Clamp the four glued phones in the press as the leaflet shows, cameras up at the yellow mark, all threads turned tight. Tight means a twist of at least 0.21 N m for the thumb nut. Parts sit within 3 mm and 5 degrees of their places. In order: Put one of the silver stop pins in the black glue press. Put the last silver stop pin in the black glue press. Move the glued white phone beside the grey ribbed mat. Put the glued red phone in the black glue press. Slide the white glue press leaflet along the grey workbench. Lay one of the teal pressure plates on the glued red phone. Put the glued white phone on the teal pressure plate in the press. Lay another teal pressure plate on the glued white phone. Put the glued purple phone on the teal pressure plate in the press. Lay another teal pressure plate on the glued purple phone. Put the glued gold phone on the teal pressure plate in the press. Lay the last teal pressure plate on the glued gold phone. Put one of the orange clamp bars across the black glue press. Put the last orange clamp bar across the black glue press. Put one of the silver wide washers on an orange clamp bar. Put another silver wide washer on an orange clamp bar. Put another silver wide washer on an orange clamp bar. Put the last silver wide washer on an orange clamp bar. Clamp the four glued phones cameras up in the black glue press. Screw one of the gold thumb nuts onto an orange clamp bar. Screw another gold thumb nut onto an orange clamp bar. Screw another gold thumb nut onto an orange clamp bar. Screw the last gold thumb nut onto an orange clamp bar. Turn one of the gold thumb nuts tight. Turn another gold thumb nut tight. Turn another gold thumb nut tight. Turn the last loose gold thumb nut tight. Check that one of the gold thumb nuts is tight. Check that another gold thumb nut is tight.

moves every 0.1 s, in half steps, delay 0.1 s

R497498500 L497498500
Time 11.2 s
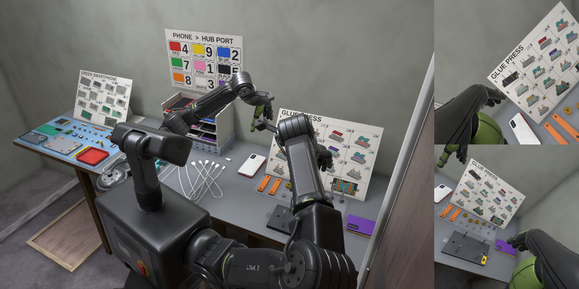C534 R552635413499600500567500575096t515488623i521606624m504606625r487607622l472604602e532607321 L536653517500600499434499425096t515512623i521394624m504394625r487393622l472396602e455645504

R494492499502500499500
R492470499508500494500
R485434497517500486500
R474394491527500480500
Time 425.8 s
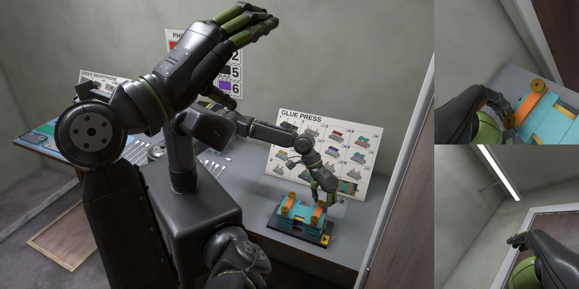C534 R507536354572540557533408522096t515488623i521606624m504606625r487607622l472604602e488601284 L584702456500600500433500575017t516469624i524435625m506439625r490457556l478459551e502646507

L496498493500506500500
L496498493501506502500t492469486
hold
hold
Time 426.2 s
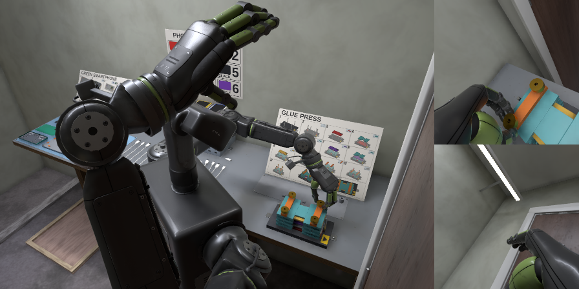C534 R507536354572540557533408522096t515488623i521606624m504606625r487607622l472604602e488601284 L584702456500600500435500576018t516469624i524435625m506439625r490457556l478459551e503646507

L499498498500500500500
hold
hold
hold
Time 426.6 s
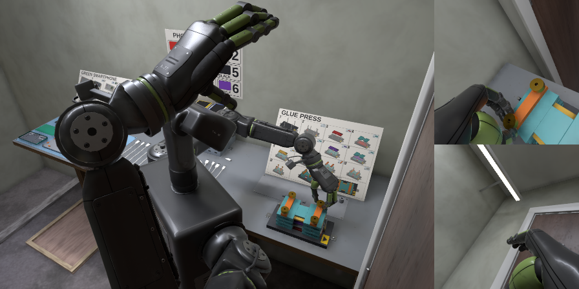C534 R507536354572539557533408522096t515488623i521606624m504606625r487607622l472604602e488601284 L584702456500600500434500575018t516469624i524435625m506439625r490457556l478459551e503646507

L500498500500500500500
hold
hold
hold
Lt494471487m500509496
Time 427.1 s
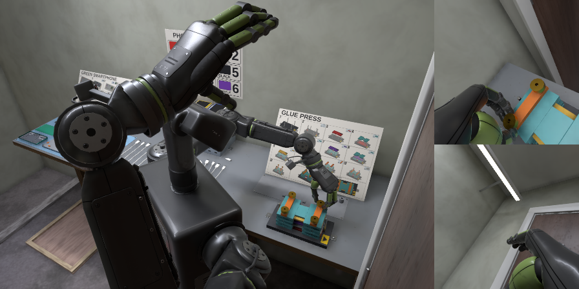C534 R507536354572539557533408522096t515488623i521606624m504606625r487607622l472604602e488601284 L584702456500600500434500575018t516470624i524434625m506439625r490457556l478459551e502646507

Lt495486495i499508497m500504498
Lt500501500i500499500m500499500
Lt500502500i500498500m500498500
Lt499504500i500496500m500495500
Lt498508500i500492500m500490500r500502502l500501501
Lt498508500m501489500r500501504l500501503
Lt499505500i499498500m501494500r501503505l501503504
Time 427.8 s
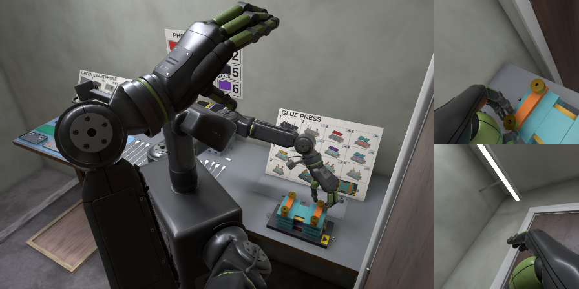C534 R507536354572539557533408522096t515488623i521606624m504606625r487607622l472604602e488601284 L584702456500600500434500575032t516476624i524428625m506431625r490458557l478459551e503646507

Lt499501500r500501506l501501506
Ll501500504
L498500501t500499500r500500504l500500502
Lm500500501l500500502
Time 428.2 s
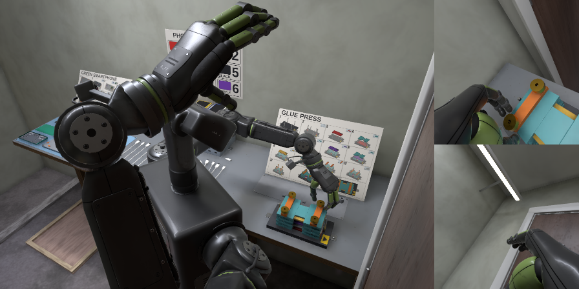C534 R507536354572539557533408522096t515488623i521606624m504606625r487607622l472604602e488601284 L584702456500600500434500575037t515479624i523428625m507427625r490460563l479461557e503646507

Lr500500502
Li500499500
L497482500500504500500r500500501l501500501
L495458494
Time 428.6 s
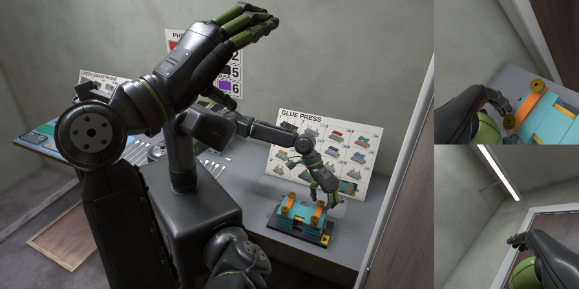C534 R507536354572539557533408522096t515488623i521606624m504606625r487607622l472604602e488601284 L583701456500600500435500576037t515479624i523427625m507427626r490460566l479461559e503646507

L490450482500486500500
L482460469498460501500
L475472461500444500500
L473486458500440500500
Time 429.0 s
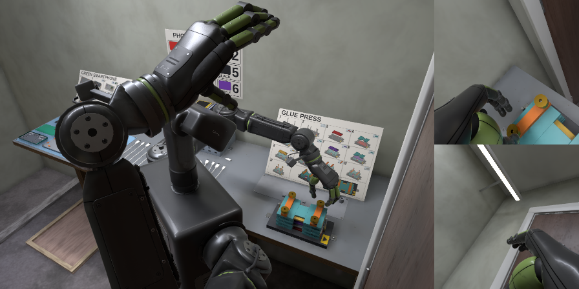C534 R507536354572540557533408522096t515488623i521606624m504606625r487607622l472604602e488601284 L580692450500600501419499559037t515479624i523427625m507427626r490460566l479461559e501637508

L473498458498440501500e506490495
L474508457498440501500e520520486
L474518454500434500500e535526473
L474528454499434498500e544522463
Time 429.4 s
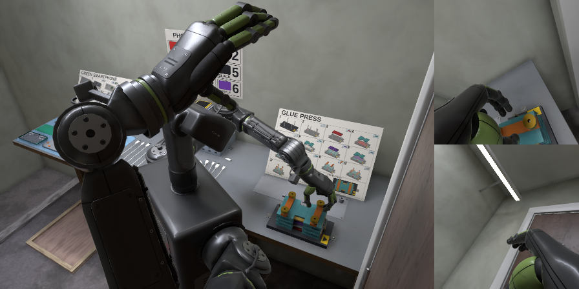C534 R507536354572539557533408522096t515488623i521606624m504606625r487607622l472604602e488601284 L574694440499600500401499517037t515479624i523427625m507427626r490460566l479461559e505638505

L484534469499454498500e534520472
L493542488500480500500e517522486
L497528500
hold
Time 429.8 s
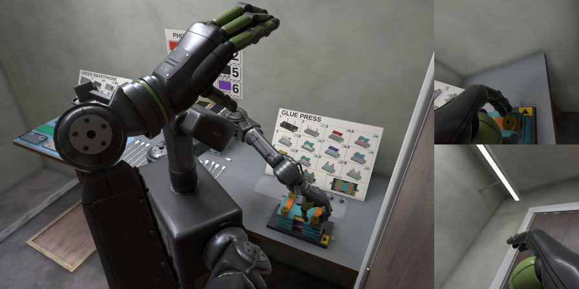C534 R507536353572539558533408522096t515488623i521606624m504606625r487607622l472604602e488601284 L572701436500600500400500496037t515479624i523427625m507427626r490460566l479461559e509642501

hold
hold
L504500505
L508502506
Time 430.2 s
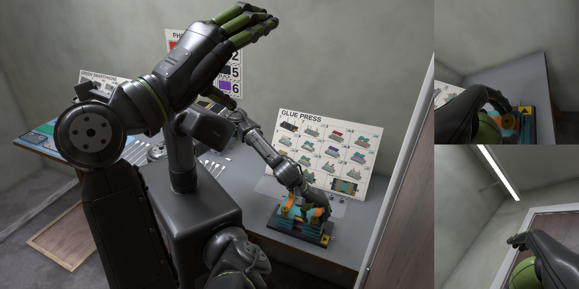C534 R507536354572539557533408522096t515488623i521606624m504606625r487607622l472604602e488601284 L572701436500600500400500496037t515479624i523427625m507427626r490460566l479461559e509642501

hold
hold
hold
Lt500488500i500511500m500513500
hold
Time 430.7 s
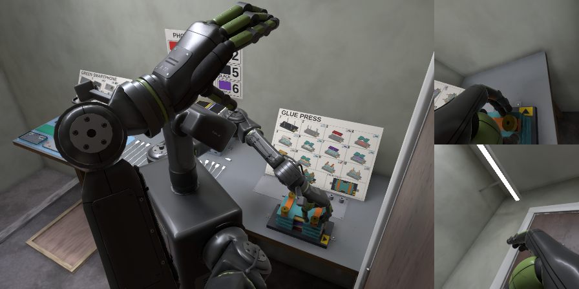C534 R507536354572539557533408522096t515488623i521606624m504606625r487607622l472604602e488601284 L573702437500600500400500496036t515479624i523427625m507427626r490460566l479461559e509642501

Lt500489500i500512500m500513499
Lt500501500i500503500m499501499
Lt501488496i499505498m499508496r500500499l500500499
Lt502475491i498510496m499514494r500500497l500500498
Lt504465485i498515494m499518491l500500497
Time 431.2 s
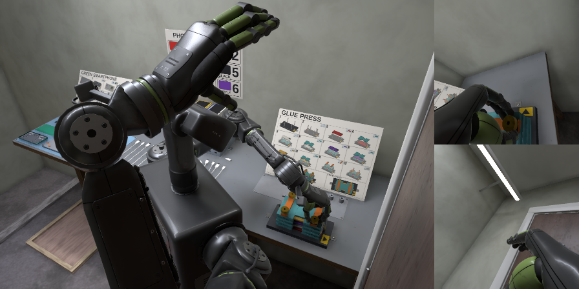C534 R507536354572539557533408522096t515488623i521606624m504606625r487607622l472604602e488601284 L573702436500600500400500496020t515472624i524437625m506436626r490460565l479461559e509642501

Lt504467486r500500497
L500498503499504498500i498515495m499519492r500500497l501499497
L500496503499516498500t503468486r500500497
L500496503500524500500m500518492r500500497l501499498
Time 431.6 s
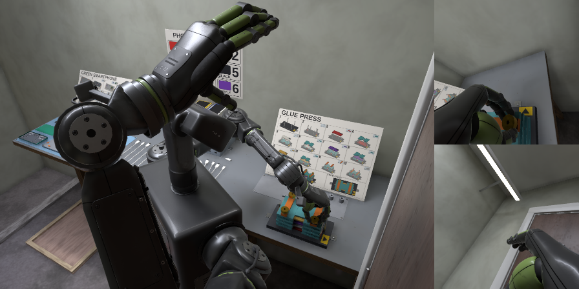C534 R507536354572539557533408522096t515488623i521606624m504606625r487607622l472604602e488601284 L573702437500600500400500499018t516470624i525437625m505437626r490460562l479460555e508642502

L500498500500526500500i497516494r500500497l500500498
L500498500500526500500
L500498500500526500500r500499498l500500498
L500498500499526498500
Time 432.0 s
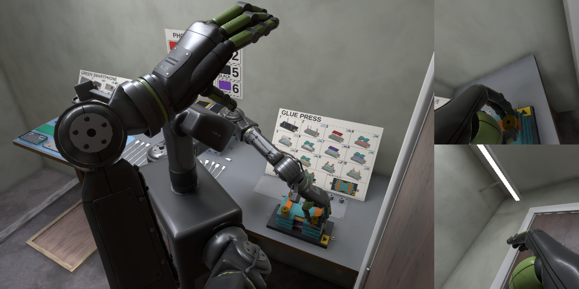C534 R507536354572539557533408522096t515488623i521606624m504606625r487607622l472604602e488601284 L573702437500600500402500518018t518470624i525438625m507437626r490460559l479460553e506642504

L498496501499526498500t499468486r500499498l500499499
L498498501500526500500
L499498498500526500500t496468486m499516492r499499499l500499499e494488505
L499496498498522501500
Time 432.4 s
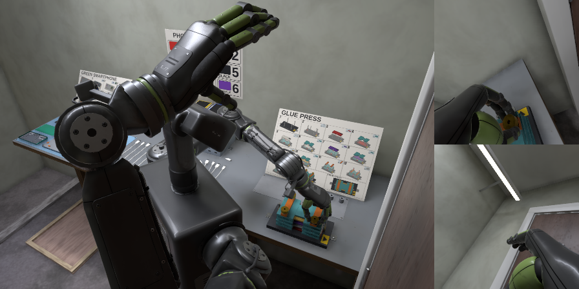C534 R507536354572540557533408522096t515488623i521606624m504606625r487607622l472604602e488601284 L573702437500600500407500536017t522470624i525437625m506439625r491459557l479459552e504641506

L497496500498516501500t493468486m499515493r499498499l500499499
L497496500500510500500
L497496500500510500500
L497498500500510500500t491468486
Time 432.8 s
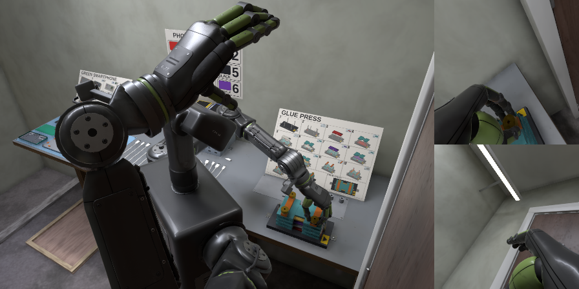C534 R507536354572540557533408522096t515488623i521606624m504606625r487607622l472604602e488601284 L573702437500600500411500545016t522470624i525437625m505439625r490457556l478458551e504640506

L498498501500498500500
hold
Lt489468486
hold
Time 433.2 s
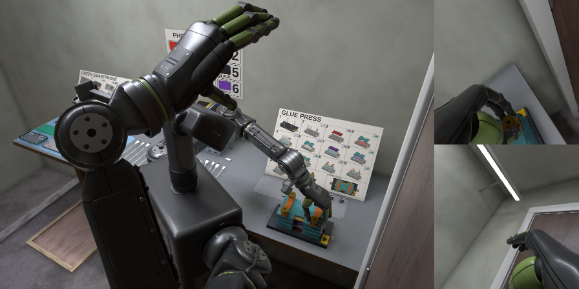C534 R507536354572539557533408522096t515488623i521606624m504606625r487607622l472604602e488601284 L573702437500600500411500545016t521470624i525437625m505439625r490457556l478458551e504640506

L498498501
hold
L498498501500504500500t488468485
L498496501500506500500
L498496501500506500500
L498496501500506500500t487468485
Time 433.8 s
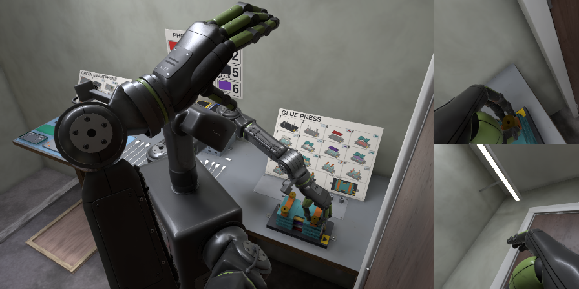C534 R507536354572539557533408522096t515488623i521606624m504606625r487607622l472604602e488601284 L573702437500600500411500546016t521470624i525437625m505439625r490457556l478458551e504640506

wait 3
Lt489469486i497515494m501514493
Lt495485496i498507498m501507497
Lt500501500i500499500m499500500
Lt500502500i501498500m499498500
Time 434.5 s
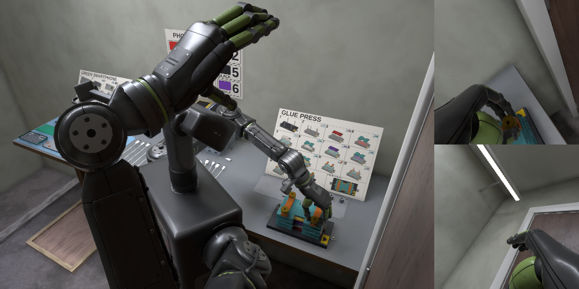C534 R507536354572539557533408522096t515488623i521606624m504606625r487607622l472604602e488601284 L573702437500600500412500547018t521470624i524437625m506438626r490457556l478458551e504640506

Lt499504500i501496500m499496500
Lt497509500i500491500m500489500r500501502l500501502
L498500501t494509500m501489499r500501504l500501503
Lt495505500i499495500m501493500r501503505l501502506
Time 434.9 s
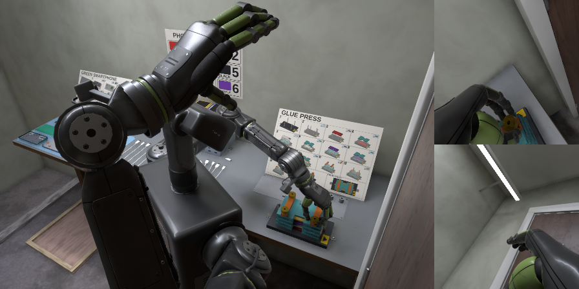C534 R507536354572539557533408522096t515488623i521606624m504606625r487607622l472604602e488601284 L573701437500600500412500548031t520477624i525430625m504431626r490458557l478459552e504640506

Lt496501500i499499500m501499500r500501506l500501504
Lt498499500m501501500r500500504
Li500501500r500499503l500500502
Lr500500502
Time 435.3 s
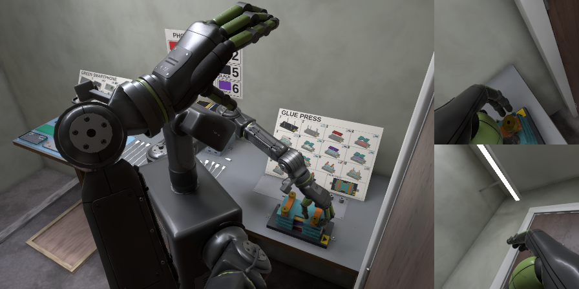C534 R507536354572539557533408522096t515488623i521606624m504606625r487607622l472604602e488601284 L573701437500600500412500548037t515479624i524427625m506427625r490459563l478460556e504640506

Lr500500502
Li500499500l501500501
L498486501r500501501
L497468503r500501501l500500501
L483456511502496499500
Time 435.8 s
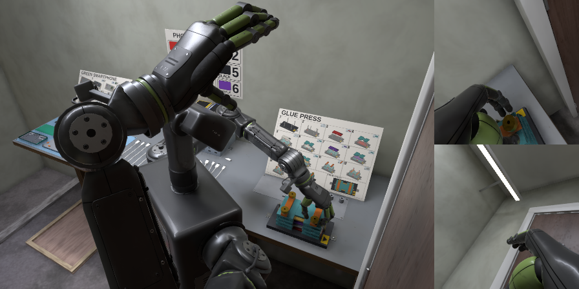C534 R507536354572539557533408522096t515488623i521606624m504606625r487607622l472604602e488601284 L573700437500600500412500548037t515479624i524427625m506428625r490460566l479460558e503639506

L461454522500490500500l500501501
L436468535500484500500
L415490548500478500500e426488546
L415516548500478500500e425504544
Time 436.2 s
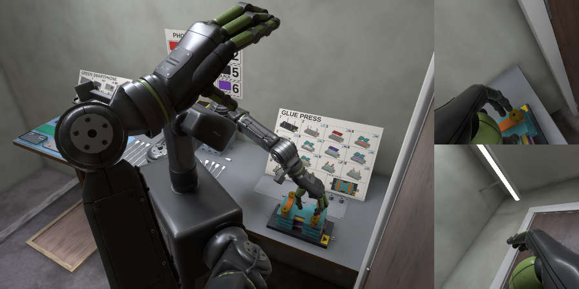C534 R507536354572539558533408522096t515488623i521606624m504606625r487607622l472604602e488601284 L563692442500600500408500540037t515479624i524427625m506428625r490460566l478461559e492635514

L431532539500482500500e439518533
L458542525498488501500
L482540510
L497526503
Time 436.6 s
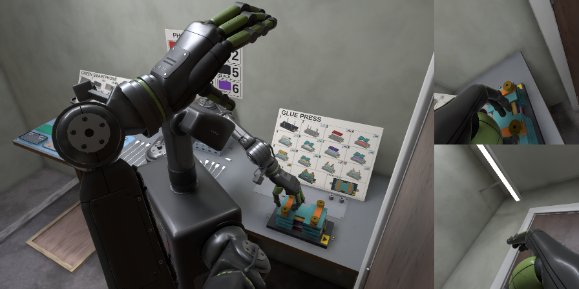C534 R506536354572539557533408522096t515488623i521606624m504606625r487607622l472604602e488601284 L550699449501600500404501529037t515479624i524427625m506428625r490460566l478461559e483640519

L500512500
hold
hold
hold
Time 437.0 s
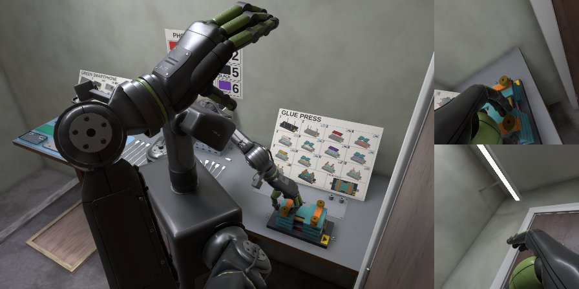C534 R507536354572539557533408522096t515488623i521606624m504606625r487607622l472604602e488601284 L550702449500600500404500529037t515479624i524427625m506428625r490460566l478461559e483641518

hold
hold
L503500500
hold
hold
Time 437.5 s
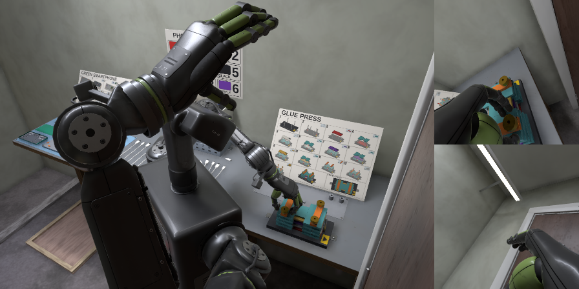C534 R507536354572539557533408522096t515488623i521606624m504606625r487607622l472604602e488601284 L550702449500600500404500529037t515479624i524427625m506428625r490460566l478461559e484641518

Lt500499500i500501500m500501500
Lt500488500i500512500m500512500
hold
Lt500488500i500513500m500512500
Lt501494498i499502499m500502498
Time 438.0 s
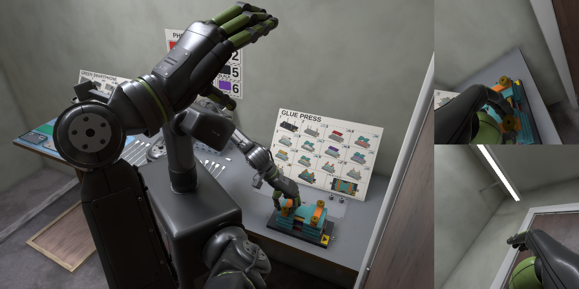C534 R507536354572539557533408522096t515488623i521606624m504606625r487607622l472604602e488601284 L550702449500600500404501529021t515472625i525436626m506436626r490460566l478461559e484641518

Lt502481493i498507497m500507495r500500498l501499498
Lt503469486i497512494m499513492r500500497
L501498502500506500500t503468486i498515494m499515493l501499497
L503496500500516500500t503468486i497517494m499516493r500500497
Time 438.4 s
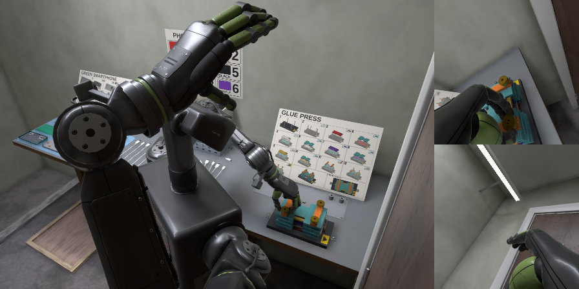C534 R507536354572539557533408522096t515488623i521606624m504606625r487607622l472604602e488601284 L550702449500600500405500530018t515469624i524436625m506436624r490460564l479460557e483641518

L503496500502524499500t503469487r500500497l500500498
L503496500502526499500r500500497l500500498
L503496500500526500500i498517494m500515494r500500497l500500498
L503496500500526500500
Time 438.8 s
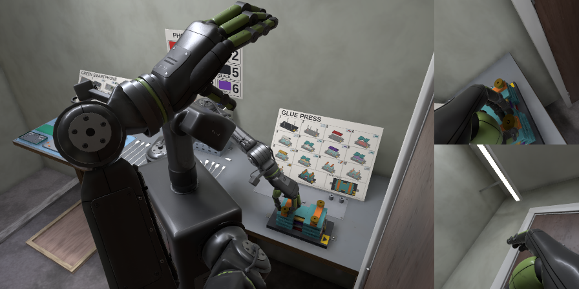C534 R507536354572539557533408522096t515488623i521606624m504606625r487607622l472604602e488601284 L550702449500600500412500547018t519470624i523436625m505438624r490460560l479460555e482639519

L500496500500526500500t498468486m500514494r500499497l500499498
L500498500500526500500e498486501
L500498500500526500500
L502498499500526500500t495469486r500499498l500499498
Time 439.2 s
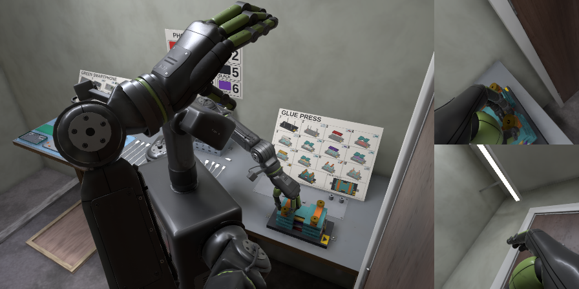C534 R507536354572539557533408522096t515488623i521606624m504606625r487607622l472604602e488600283 L551702449500600501422500563017t521469624i524436625m505439625r490459558l478459553e482637519

L500498500500522500500
L500496500500516500500t492469486m501512494
L500496500500512500500r499498499
L500498500500510500500
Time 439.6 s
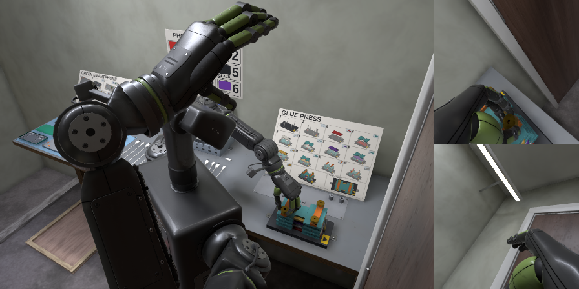C534 R507536354572539557533408522096t515488623i521606624m504606625r487607622l472604602e488601283 L551702449500600500431500572017t522469624i524436625m505439624r490458556l478458551e482638519

L500498500500510500500t490469486
L500498500500500500500
Lt489469486
hold
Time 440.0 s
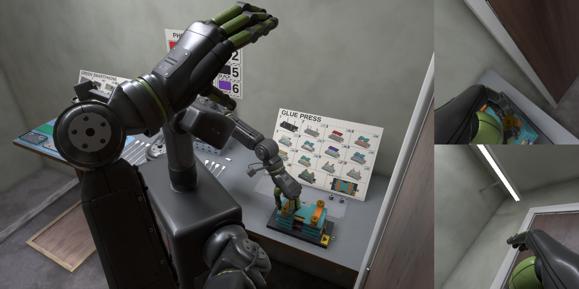C534 R507536354572539557533408522096t515488623i521606624m504606625r487607622l472604602e488601283 L551702449501600500431500572017t521469624i524436625m505439625r490457556l478458551e482638519

Lt488469486
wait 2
L500498500t487469486i498516495
L500498500498506501500
L500498500498508501500
hold
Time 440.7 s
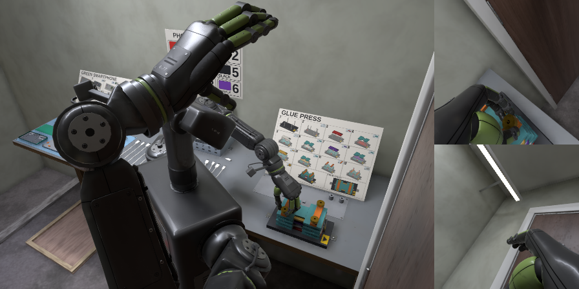C534 R507536354572539557533408522096t515488623i521606624m504606625r487607622l472604602e488601283 L550702449500600500432500574017t520469624i525436625m505438625r490457556l478458551e482638519

L500498500500504500500
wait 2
Lt495481494i498509497m500508497
Lt498497499i500502499m500501499
Lt500502500i500498500m500498500
L500498500t499504500i500496500m500496500
Lt498507500i500492500m500492500r500501501l500501501
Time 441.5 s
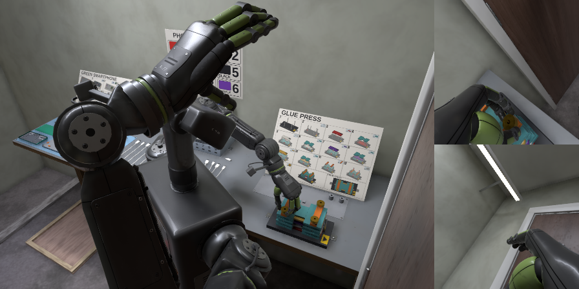C534 R507536354572539557533408522096t515488623i521606624m504606625r487607622l472604602e488601283 L550702449500600500433500575021t522472624i525435625m505437625r490457556l478458551e482638519

Lt495509500i499492500m501490500r500501502l500500503
Lt495506500i499495500m501494500r500502506l500501504
Lt496502500i499499500r500501504l501503504
Ll501502505
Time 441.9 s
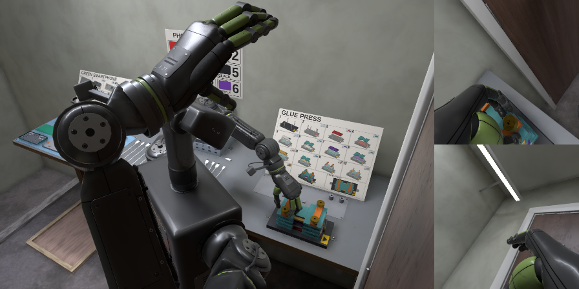C534 R507536354572539557533408522096t515488623i521606624m504606625r487607622l472604602e488601283 L550702449500600500434500575037t517480624i524427626m506428625r490459560l478459554e483638519

Lt499499500r500502503l500500503
Lr500502503l500499503
Lr500501503l501500502
Ll501500501
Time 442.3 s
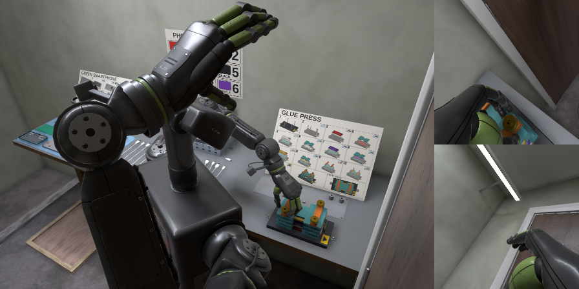C534 R507536354572539557533408522096t515488623i521606624m504606625r487607622l472604602e488601283 L550702449500600500434500575036t516479624i524428625m506428625r490461564l478460559e483638519

L500492500r500499502l501501501
L500472500
L496450498500504500500
L489432493501512502500
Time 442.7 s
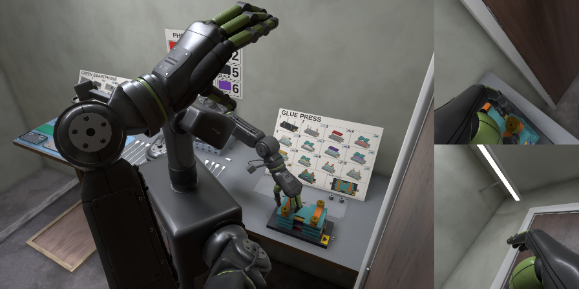C534 R507536354572539557533408522096t515488623i521606624m504606625r487607622l472604602e488601283 L550696449500600500435500576036t516479624i524428625m506428625r490460566l479461560e482636519

L481428487501520502500
L473438481500526500500
L468448477500532500500
L467450476501534502500
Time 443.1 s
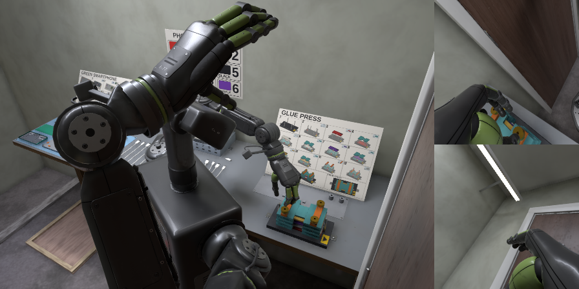C534 R507536354572539557533408522096t515488623i521606624m504606625r487607622l472604602e488601283 L545682445500600500450500586036t516479624i524428625m506428625r490460566l479461560e481632519

L465452474500534503500
L465452474498536501500
L468454477500534500500
L471458480500530500500
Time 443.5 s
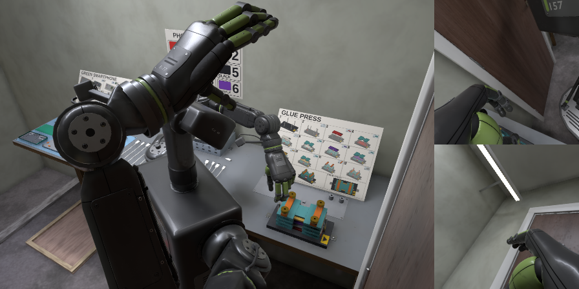C534 R507536354572539557533408522096t515488623i521606624m504606625r487607622l472604602e488601283 L537672440500600500474500596036t516479624i524428625m506428625r490460566l479461560e483629518

L475466482500526503500
L481474487500520503500
L489482493500512500500
L496492498
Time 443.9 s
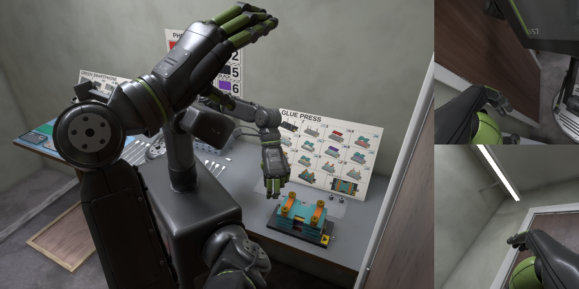C534 R507536354572539557533408522096t515488623i521606624m504606625r487607622l472604602e488601283 L533666436500600501489499599036t516479624i524428625m506428625r490460566l479461560e485628516

hold
hold
hold
hold
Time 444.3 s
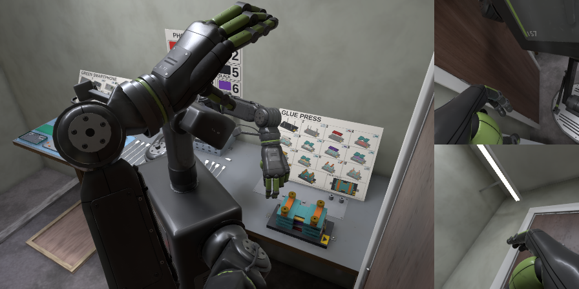C534 R507536354572539557533408522096t515488623i521606624m504606625r487607622l472604602e488601283 L533666436500600501489499599036t516479624i524428625m506428625r490460566l479461560e486628516

hold
hold
hold
hold
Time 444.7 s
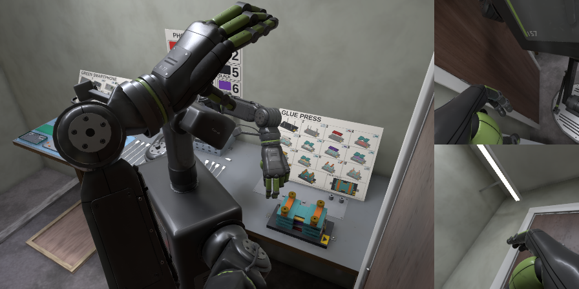C534 R507536354572539557533408522096t515488623i521606624m504606625r487607622l472604602e488601283 L533666436500600501489499599036t516479624i524428625m506428625r490460566l479461560e486628516

done
